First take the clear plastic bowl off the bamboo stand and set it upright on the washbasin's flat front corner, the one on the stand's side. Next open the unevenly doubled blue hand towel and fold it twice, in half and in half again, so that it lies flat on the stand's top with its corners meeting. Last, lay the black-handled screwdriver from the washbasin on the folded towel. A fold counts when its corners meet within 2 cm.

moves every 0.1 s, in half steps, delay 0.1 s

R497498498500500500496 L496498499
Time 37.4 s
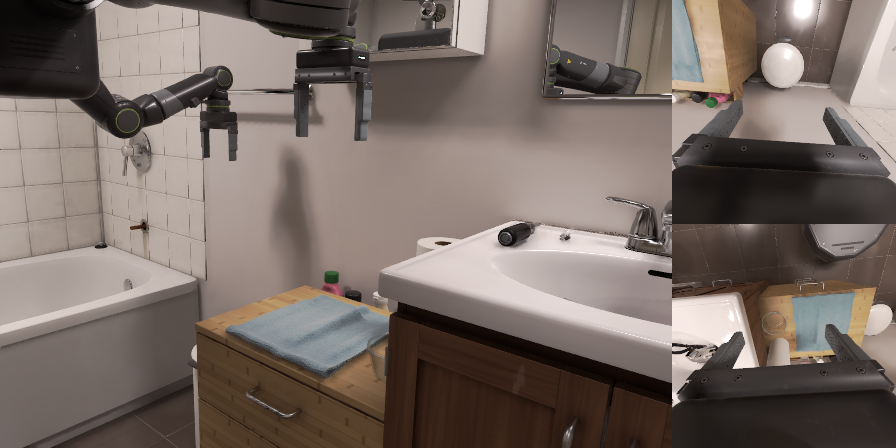C512 R497508449500600500423500564110e489468378 L417531607500600500423500564110e366502560

R499504502502500494500
R501512506504500485500
R502516507505500481500
R502516507506500479491
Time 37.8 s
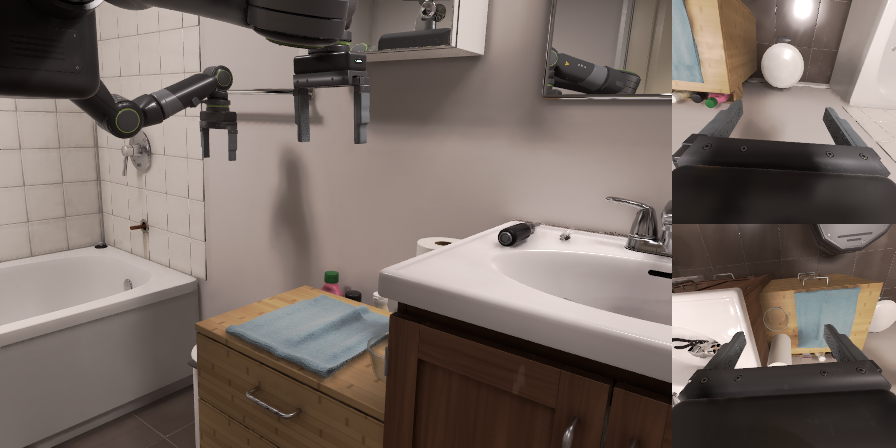C512 R498510450508600502423505564106e488471378 L417531607500600500423500564110e366502560

R509534515504500478500
R515562527503500477490
R519582538503502477500
R521588542502502478490
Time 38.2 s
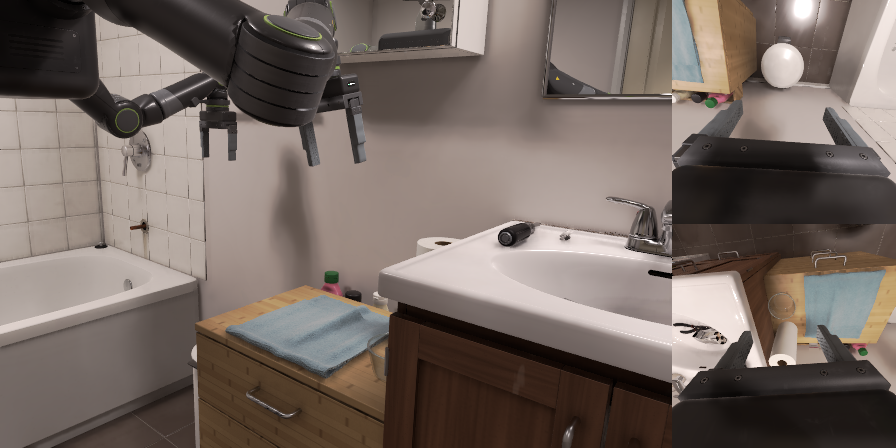C512 R501523456525597505425516565087e480498386 L417531607500600500423500564110e366502560

R519588540498502486500
R518588539492502497490
R519590540488502503500
R521592542488502506491 L498500499
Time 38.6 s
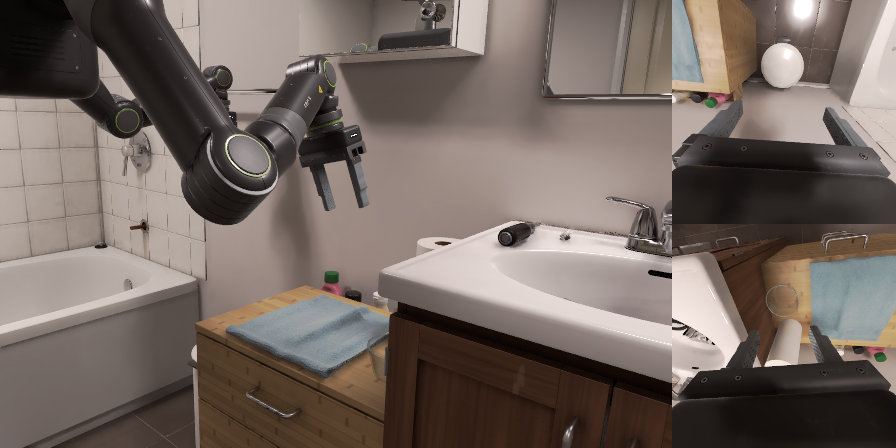C512 R506542465529596500427522565067e464521404 L416531607500600500423500564110e366502560

R521592542488502506500
R521590539488500506490
R521588539488500506500
R522590540485500506492
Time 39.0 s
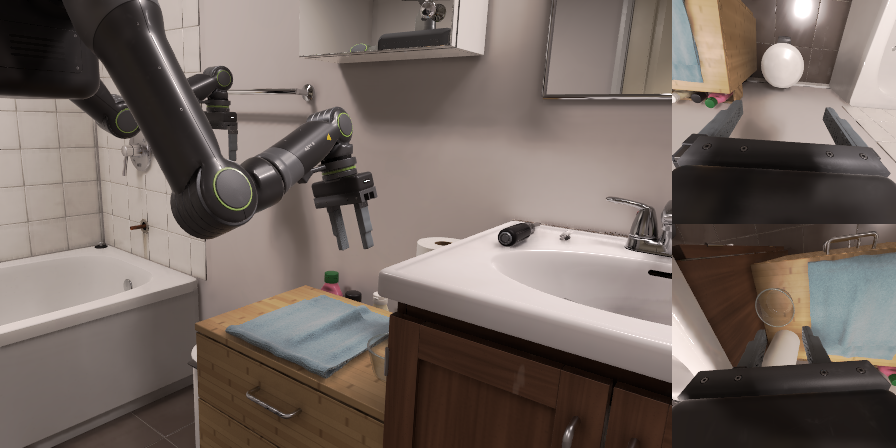C512 R511562473524597491427524564048e457528420 L417531607500600500423500564110e366502560

R522592537486500505500
R521594532489500501500
R521592516
R518590499
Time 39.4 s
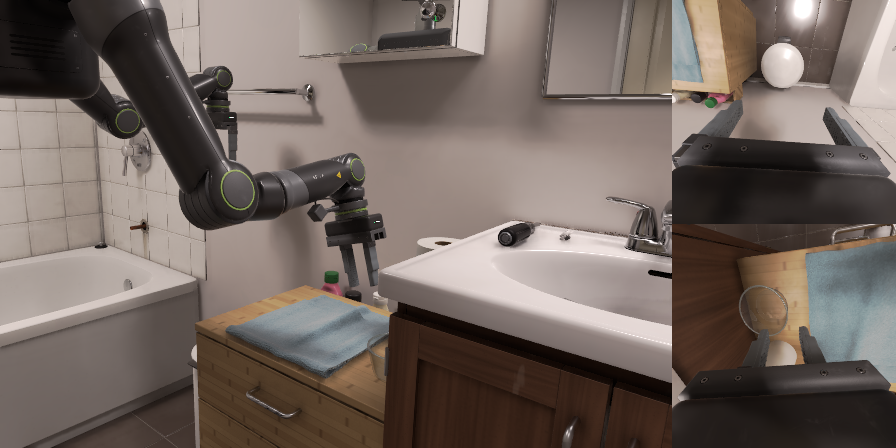C512 R516583480521596482426528562040e456528434 L417531607500600500423500564110e366502560

R517576488500500500500
R511554489
R508530493
hold
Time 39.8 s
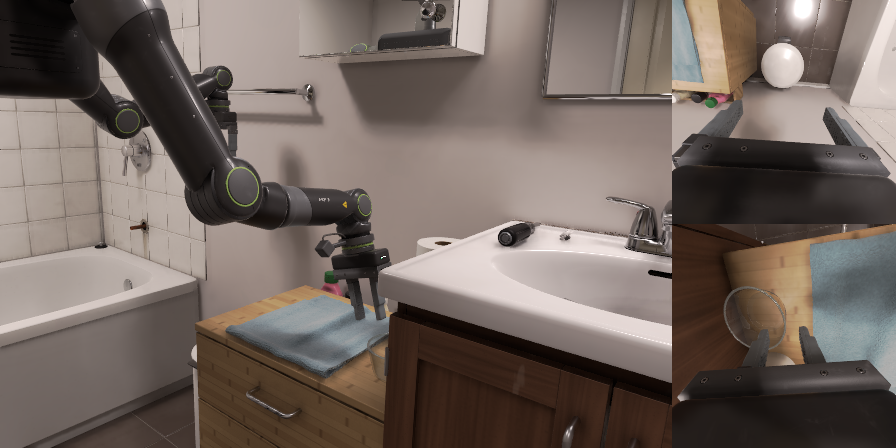C512 R519596478521596482426528562040e457527436 L417531607500600500423500564110e366502560

hold
hold
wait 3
R497496498
hold
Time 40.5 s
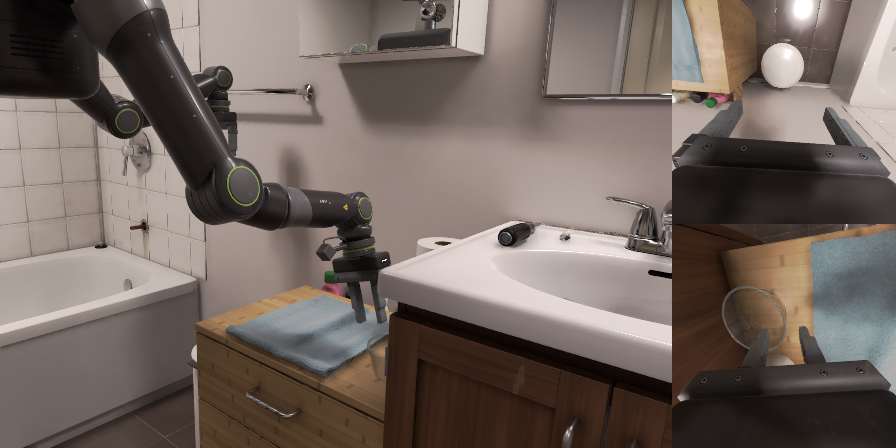C512 R519596478521596482426527562040e457527436 L417531607500600500423500564110e366502560

hold
R498502499
R502516497503500502500
R506534495507500508500
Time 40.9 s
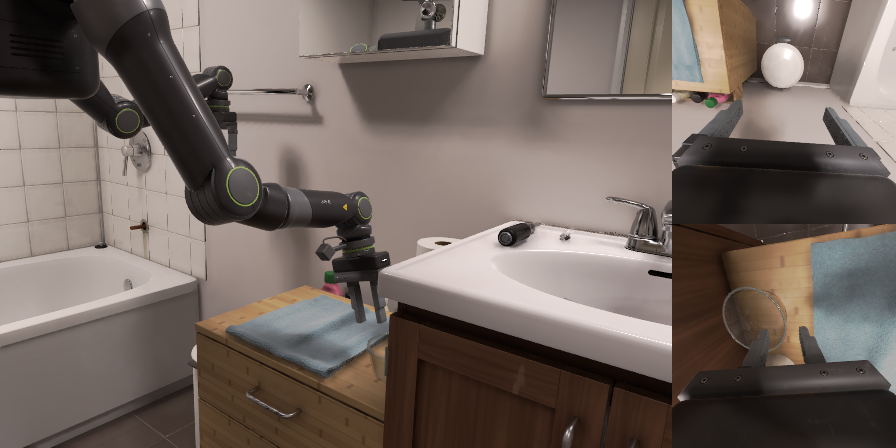C512 R519597478521596483426527562040e458527436 L417531607500600500423500564110e366502560

R511548493507500508500
R512556491504500505500
R508550493503500502500
R504536495
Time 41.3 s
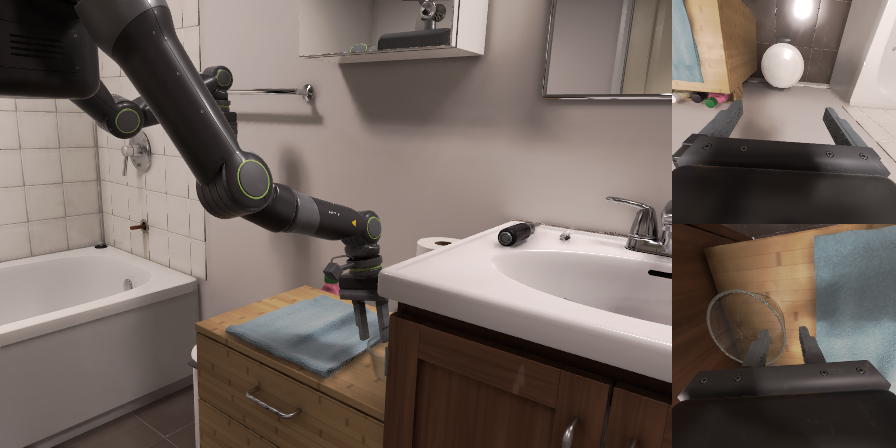C512 R522608476516598486425521563040e462524441 L417531607500600500423500564110e366502560

R501518496
hold
R497498498
R497498498500500500497
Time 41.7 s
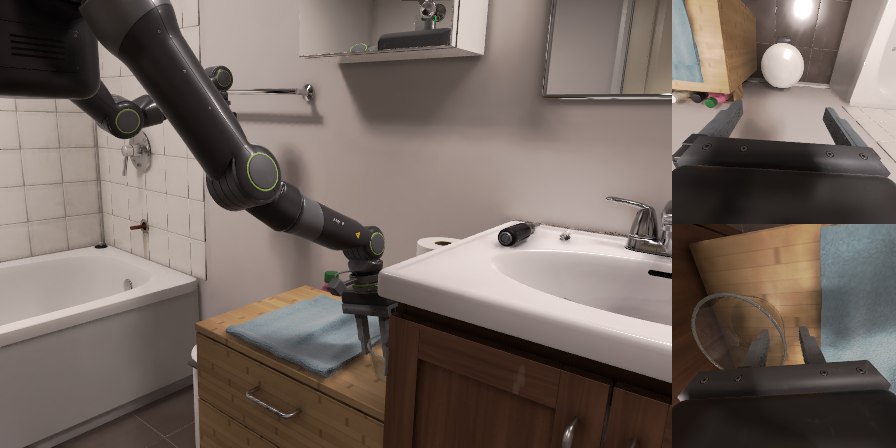C512 R522612476516598487425521563040e463523442 L417531607500600500423500564110e366502560

hold
hold
hold
R498496499500500500497
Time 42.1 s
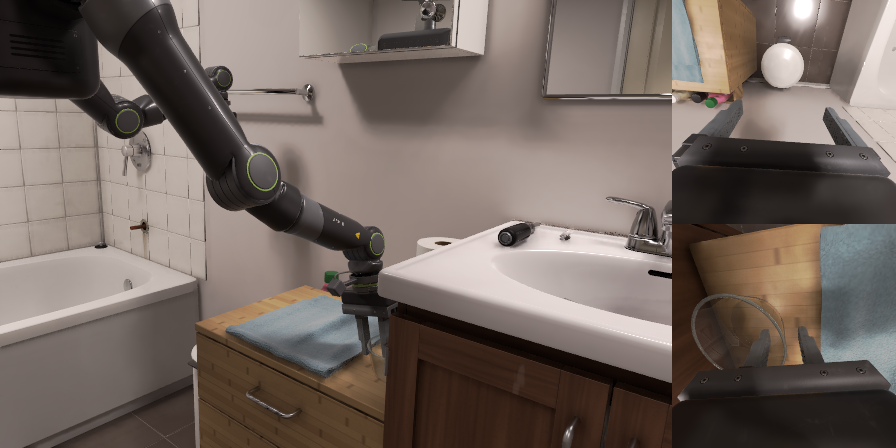C512 R522612476516598487425520563037e463523442 L417531607500600500423500564110e366502560

hold
R498496499500500500497
hold
R496496499498500499497
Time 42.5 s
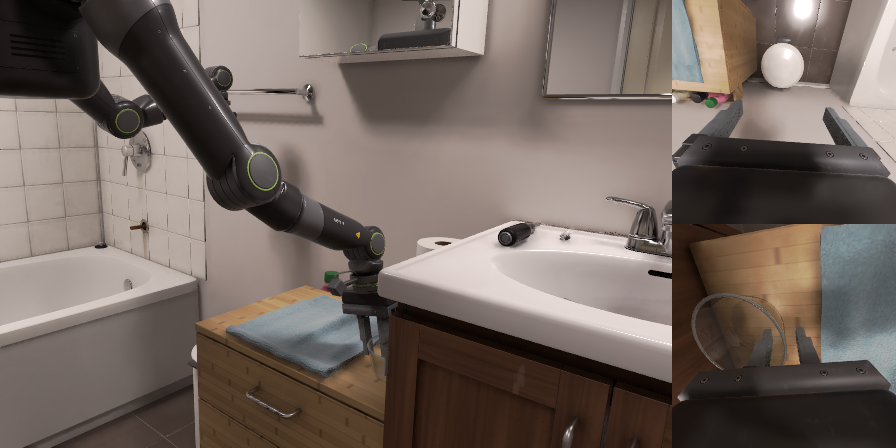C512 R522612476515598487425520563031e464523443 L417531607500600500423500564110e366502560

hold
R496498499501500498497
hold
R498498499500500500497
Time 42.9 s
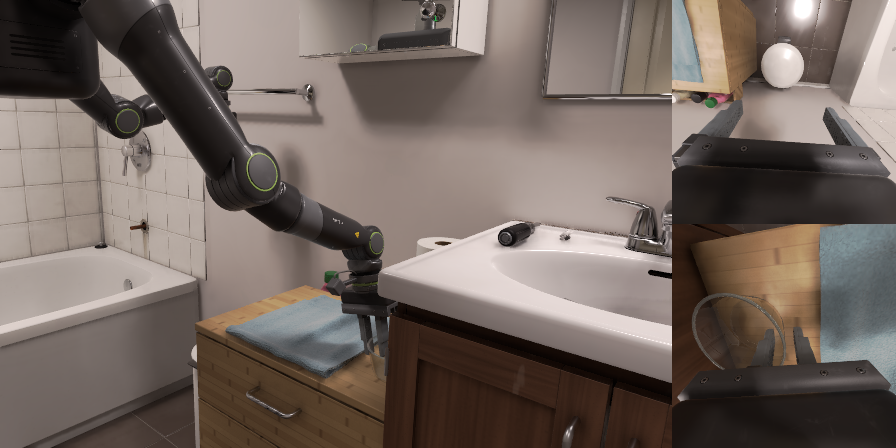C512 R522612476516598487425521563025e463523442 L417531607500600500423500564110e366502560

hold
R498496499500500500497
hold
R497496498500500500497
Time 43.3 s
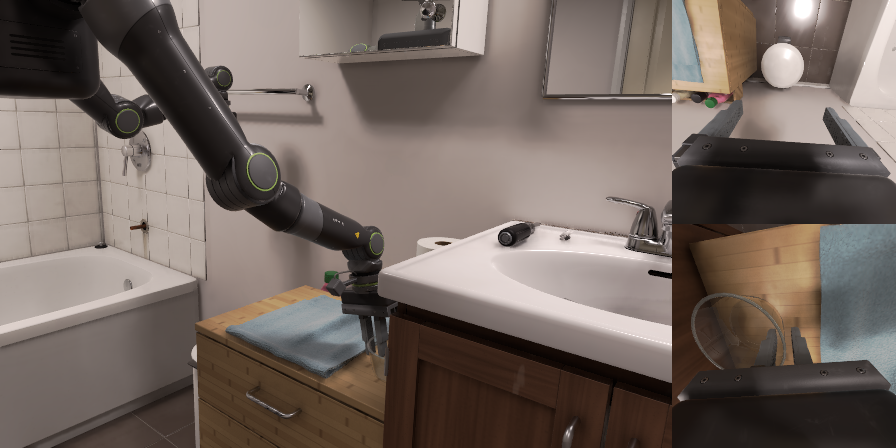C512 R522612476516598487425521563019e463523442 L417531607500600500423500564110e366502560

hold
R498498499500500500497
hold
R497496500500500500497
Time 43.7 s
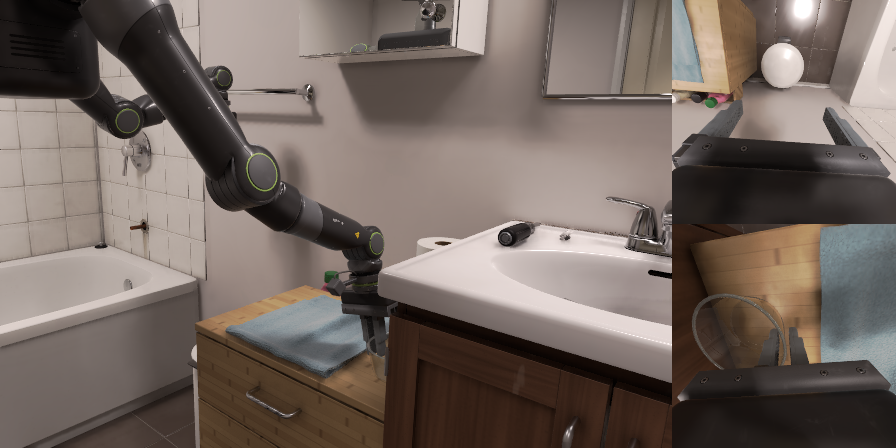C512 R522612476516598486425521563013e463523443 L417531607500600500423500564110e366502560

hold
R497498498500500500497
hold
R496500499
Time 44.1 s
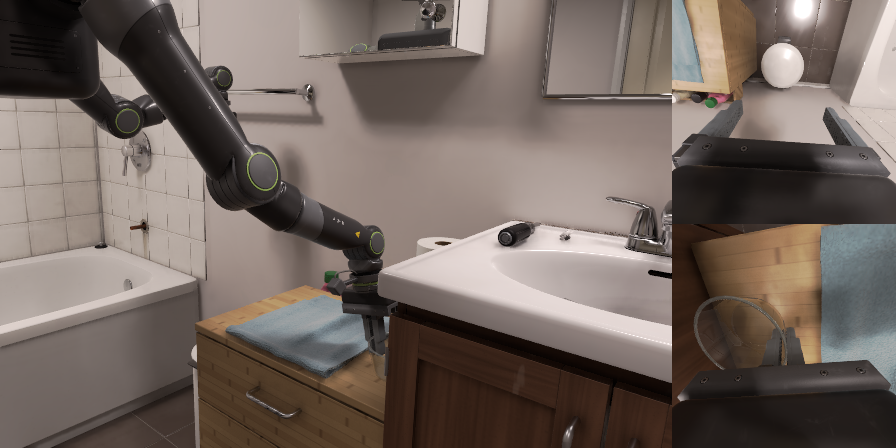C512 R523612476516598486425521563006e463523443 L416531607500600500423500564110e366502560

hold
hold
R493482502500500500500
R489460504498500499500
R488432506498498496497
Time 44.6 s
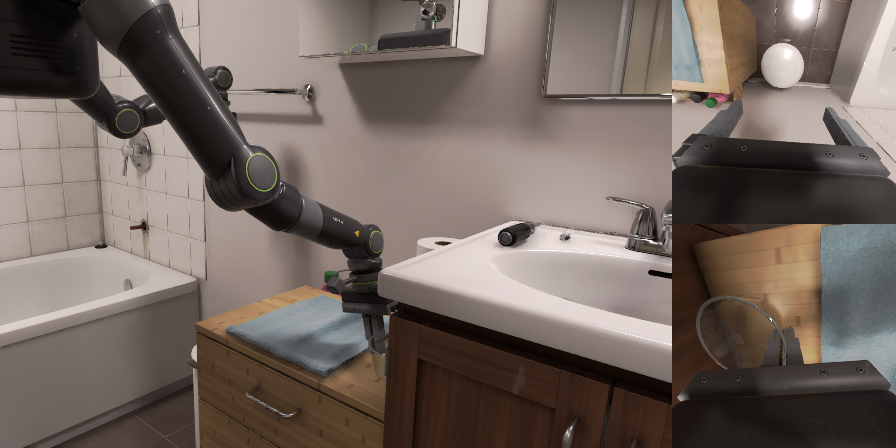C512 R522609476517598486425522563004e461525440 L417531607500600500423500564110e366502560

R485410506496500495500
R484400505496500495500
R484398501498500493508
R485398493501500493500
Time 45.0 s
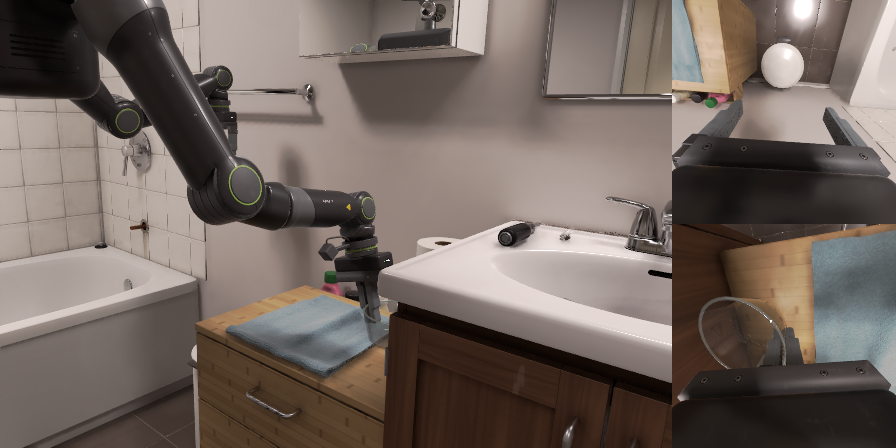C512 R519590478521597484426526562004e457528432 L417531607500600500423500564110e366502560

R484398488505500494508
R485398483506500495500
R486398482508500493500
R486400482508500493500
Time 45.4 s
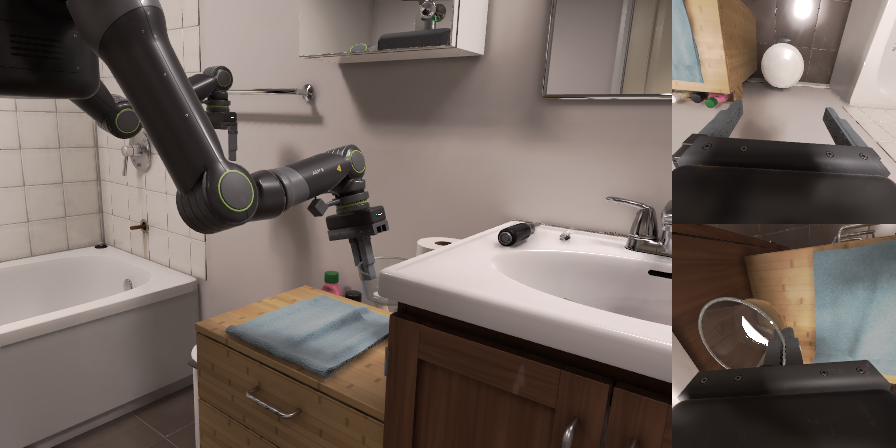C512 R516568475525596488427527563004e458528423 L417531607500600500423500564110e366502560

R486400482506502495500
R488400480506502495500
R492402474506500495500
R507416452
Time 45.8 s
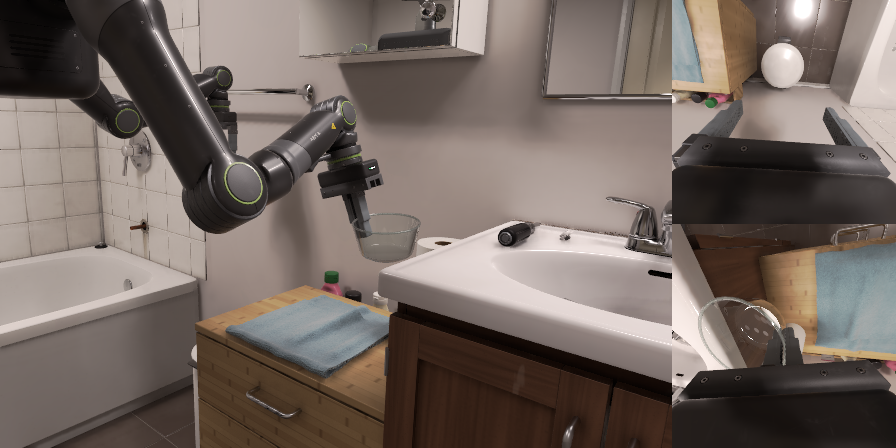C512 R513547471530595493429527565004e465523415 L417531607500600500423500564110e366502560

R521436430497500500500
R537466417494500505500
R544492410492500507500
R548506408489500507500
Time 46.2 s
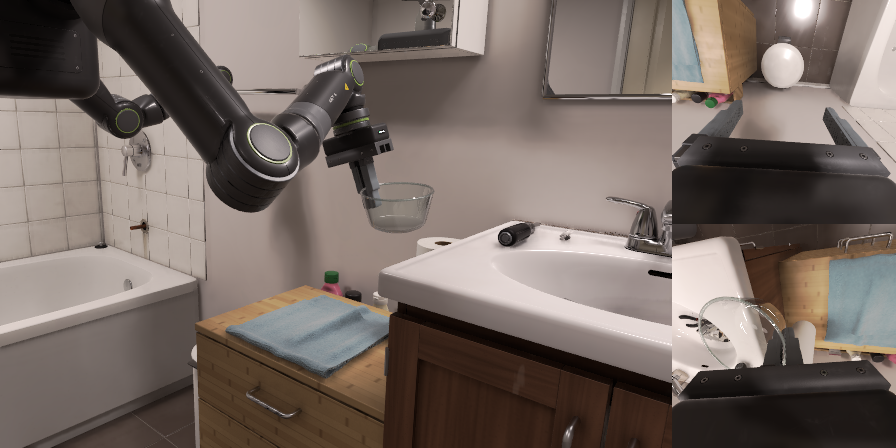C512 R519536456528596491428527564004e476508395 L417531607500600500423500564110e366502560

R547508410489500507500
R545508416491500505500
R539512427491500505500
R524524453
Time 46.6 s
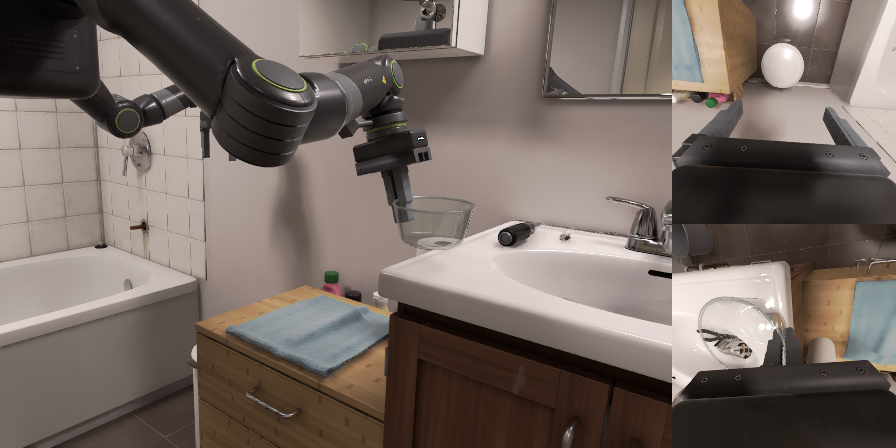C512 R529539437523596484426527562004e480495382 L417531607500600500423500564110e366502560

R509534479497500500500
R499532494
R497520500
R497508500
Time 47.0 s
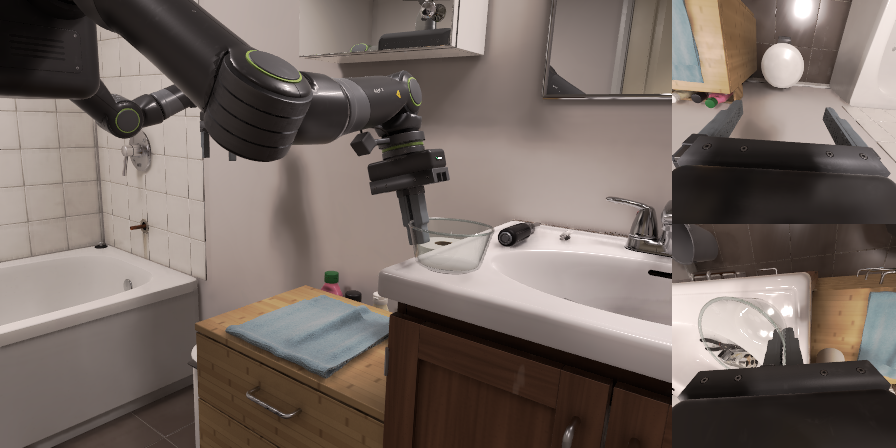C512 R532546432521596482426528561004e477498382 L417531607500600500423500564110e366502560

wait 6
R496496499
hold
hold
hold
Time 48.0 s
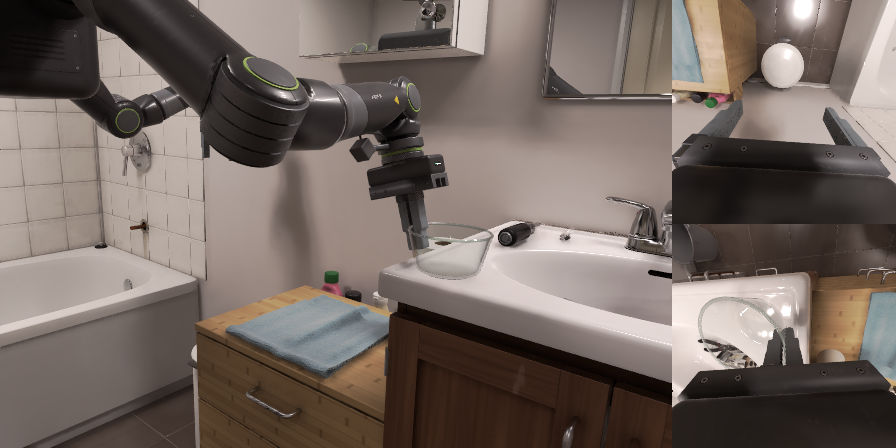C512 R532547432521596482426528561004e477498382 L417531607500600500423500564110e366502560

R497498500500500500522
hold
hold
hold
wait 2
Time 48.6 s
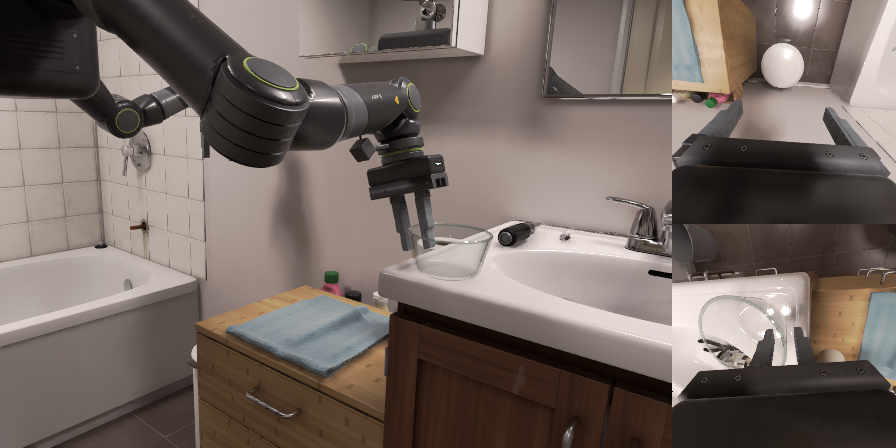C512 R532547432521596482426528561026e477498382 L417531607500600500423500564110e366502560

R494488501
R492470504
R487452510
R481440521500502500500
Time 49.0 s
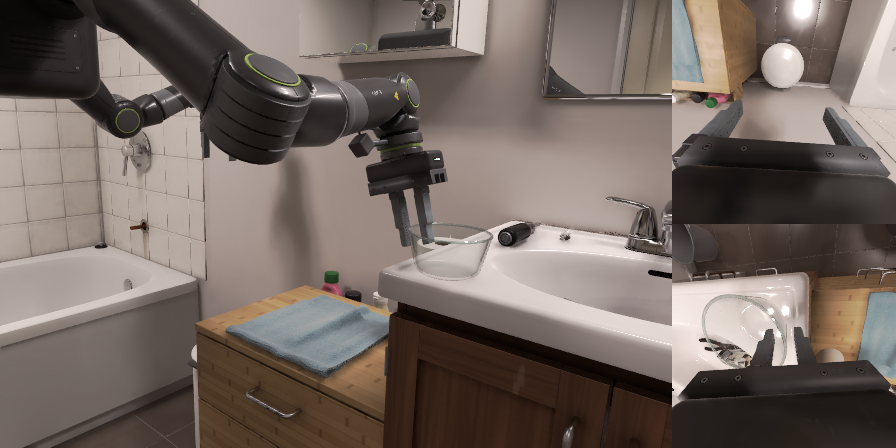C512 R531543433521596482426528561026e479495382 L417531607500600500423500564110e366502560

R480450535502512497500
R484476551508524493500
R485496555510528490503
R489502547509524492500
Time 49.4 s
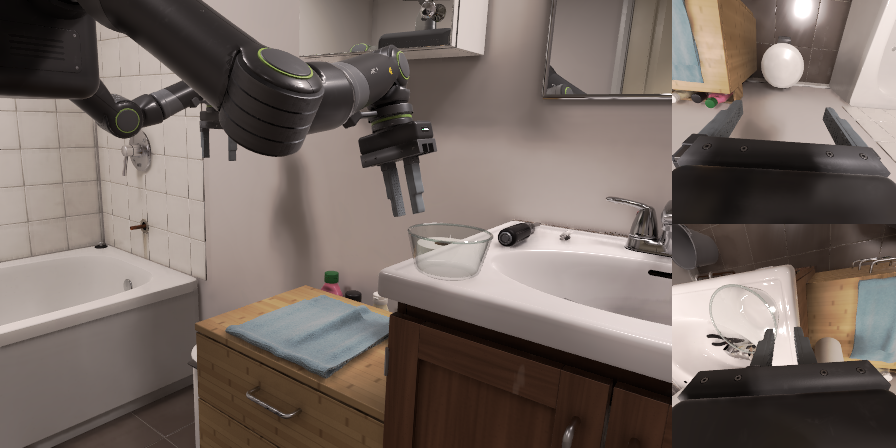C512 R528535442523596483435528571026e481499390 L417531607500600500423500564110e366502560

R491504538509518492500
R491504534506516492500
R490504535508518493500
R492504537509518495500
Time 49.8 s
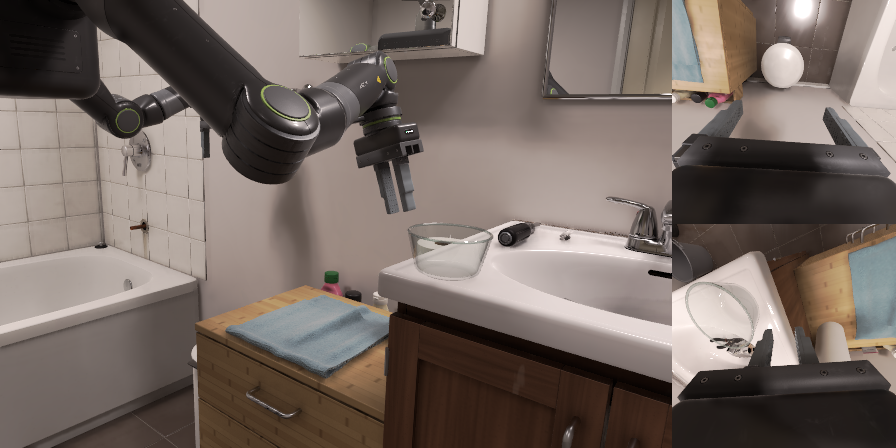C512 R526536451526595485448527581029e479507398 L417531607500600500423500564110e366502560

R492504537511516493500
R492504537509516492500
R490504545511520493500
R486508560516526495500
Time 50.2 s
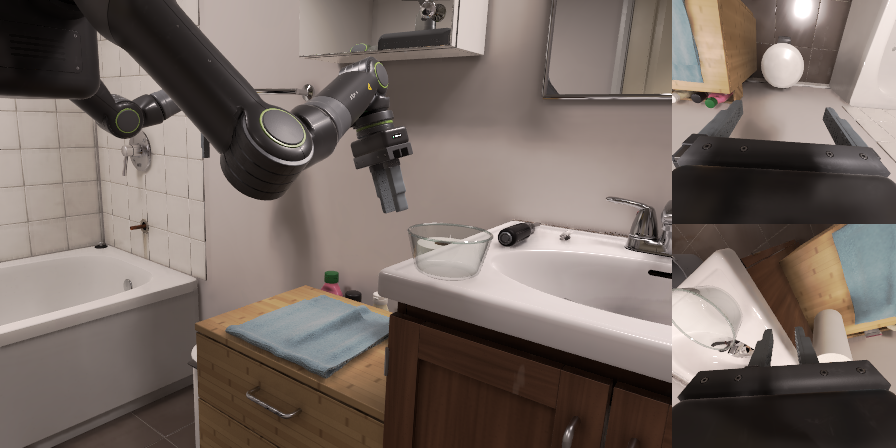C512 R525538459529595488460523589029e476512407 L417531607500600500423500564110e366502560

R486510570520530498500
R485512572517532501500
R484510573516534505503
R485510575516534505500
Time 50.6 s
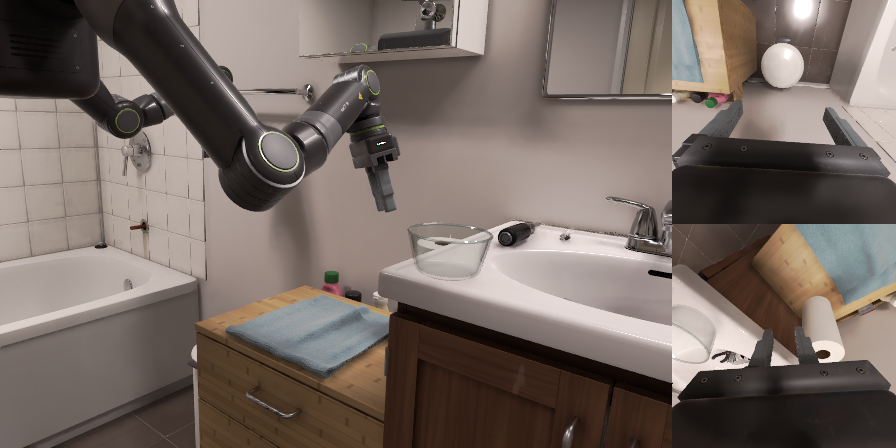C512 R522540475527596494483511598029e473518422 L417531607500600500423500564110e366502560

R485510575515532507500
R484510573513532510500
R485510572510532513500
R484510573506532515500
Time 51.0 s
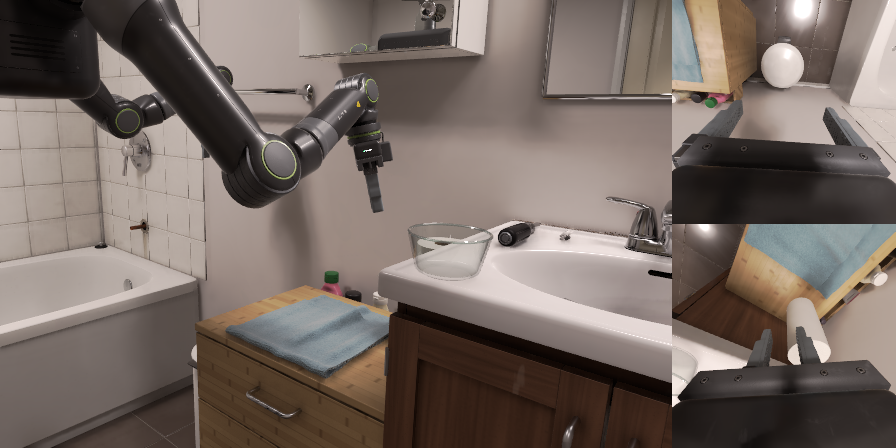C512 R520543491520598498508500600032e471518438 L417531607500600500423500564110e366502560

R485510575503534515500
R485510575502534517500
R485510572501534516503
R485508572500534513500
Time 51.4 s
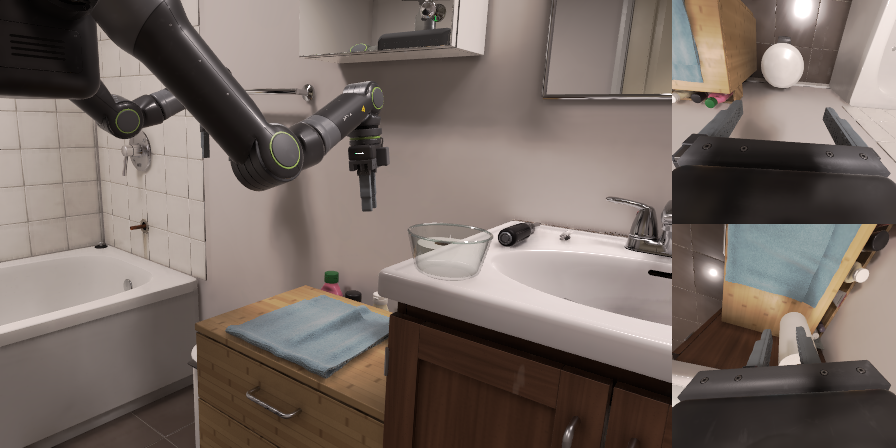C512 R517546508506600497533501594032e472513455 L417531607500600500423500564110e366502560

R485508572501534508500
R486510573505534504500
R487508566507530501500
R491506551507524498500
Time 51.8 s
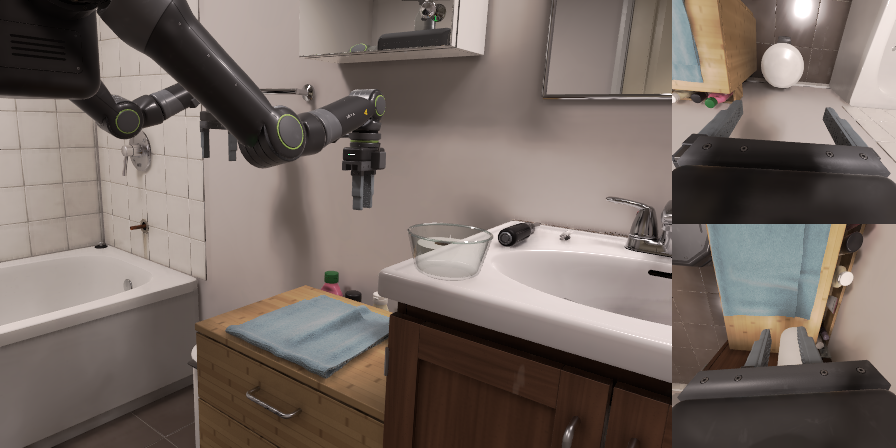C512 R514549524500600497556502583035e470506468 L417531607500600500423500564110e366502560

R494502531506516499500
R496500512
hold
R498498496500500500500
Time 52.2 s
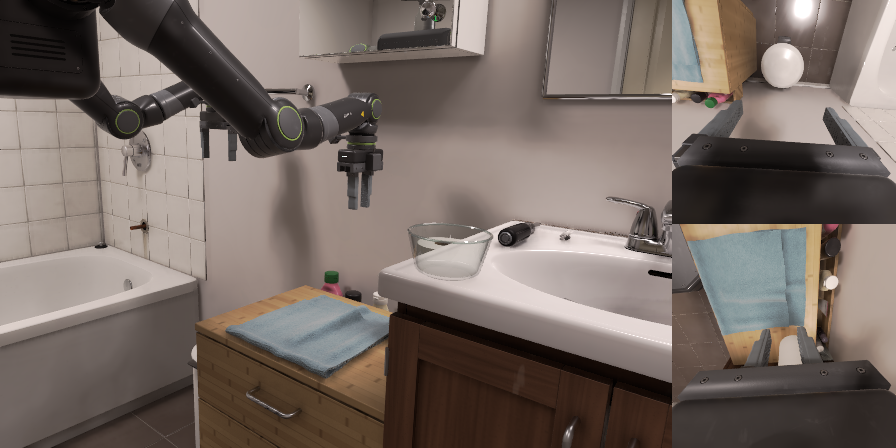C512 R513549530500600500564500577035e470504471 L416531607500600500423500564110e366502560

hold
R497500498 L498500499
R498508499e502504507 L498508499e505504504
R498518499e502516507 L498518499e503516502
R500528497e502526507 L498530499e503526502
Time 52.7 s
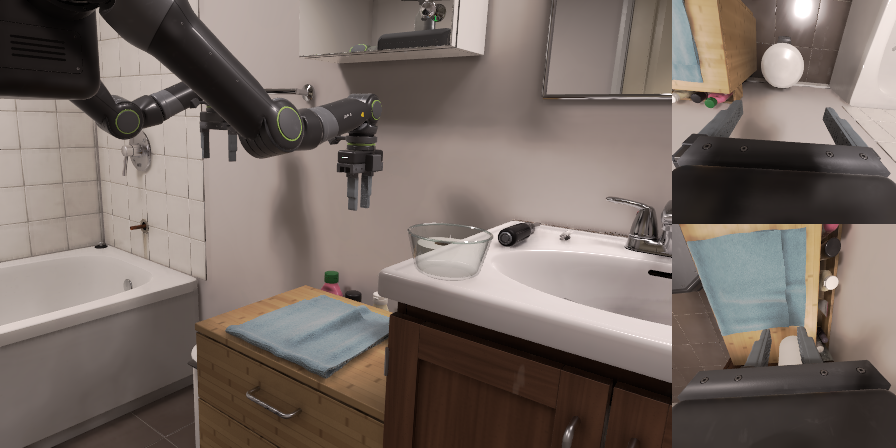C512 R513551530500600500564500577035e470507471 L416533607500600500423500564110e366505560

R498536499e501532506 L498538499e503534502
R497546498e501538506 L497546498e503540500
R497552498e499538504 L498550496e503542500
R498548499e501536506 L500548497e503540500
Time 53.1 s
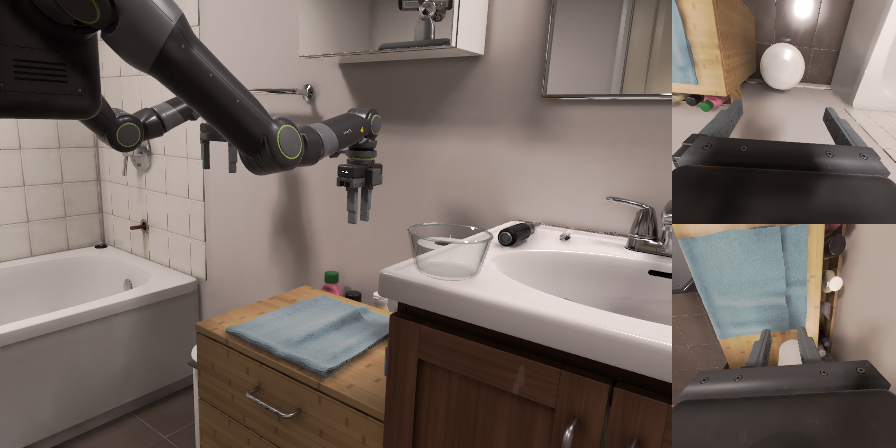C512 R513561530500600500564500577035e470516471 L416542607500600500423500564110e366514560

R498542499e501536506 L498542499e503538502
R498538499e501536506 L498540499e503536502
R497538498e501536506 L498538499e503536502
R497540498e501536506 L498540496e503536502
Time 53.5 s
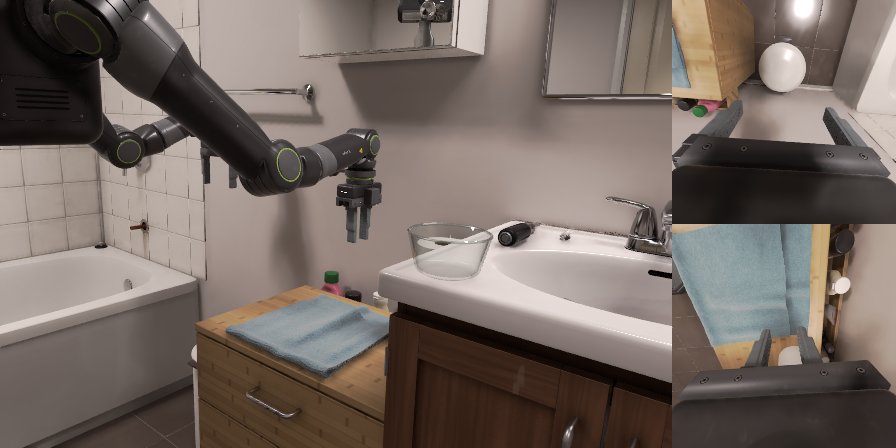C512 R513571530500600500564500577035e470525471 L417552607500600500423500564110e366523560

R500538497e501534506 L498538496e503536502
R500538497e502534507 L498538499e503536502
R498538499e501536506 L498540499e503536502
R497540498e501536506 L498540499e503536502
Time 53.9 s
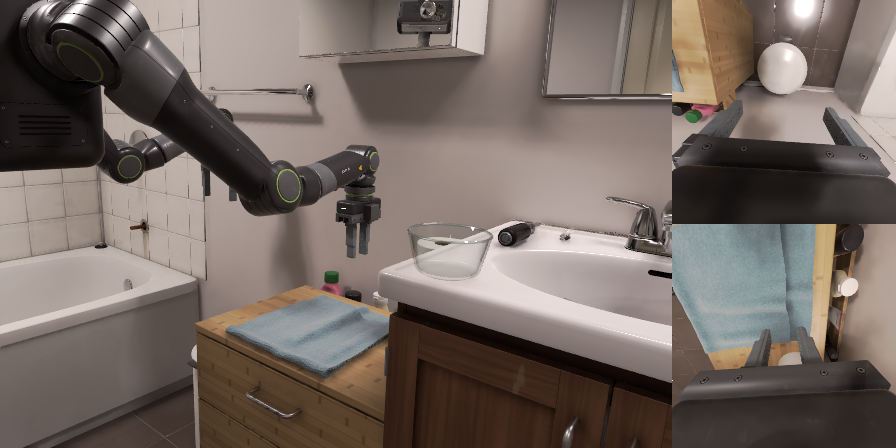C512 R513580530500600500564500577035e470534471 L417561607500600500423500564110e366533560

R498538499e501534506 L498538499e503536502
R498540499e501536506 L498540499e503536502
R498540499e501536506 L498542499e503538502
R497540498e501536506 L498540499e503538502
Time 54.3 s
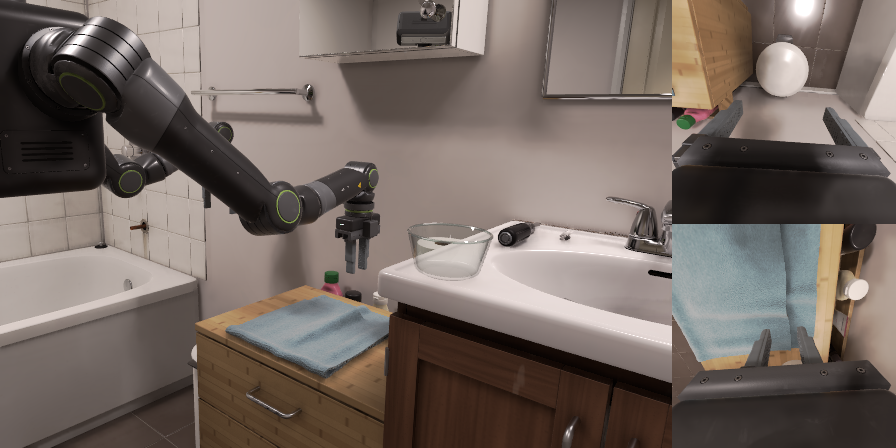C512 R513589530500600500564500577035e470544471 L417571607500600500423500564110e366542560

R498538499e502536504 L497536498e503536502
R500538497e502536504 L498538496e503538502
R500534497e502536504 L500536497e503536502
R498526499e504534505 L498528499e505532504
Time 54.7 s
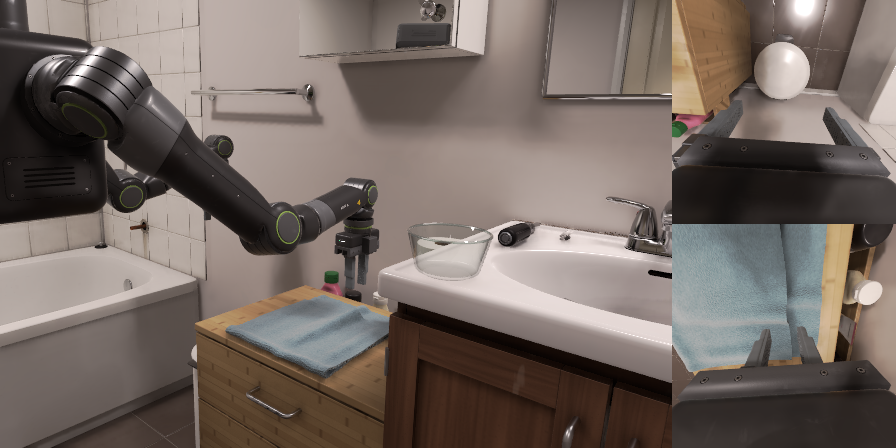C512 R513598530500600500564500577035e470553471 L416580607500600500423500564110e366551560

R498516499e502520507 L498514499e504518505
L498504499
hold
hold
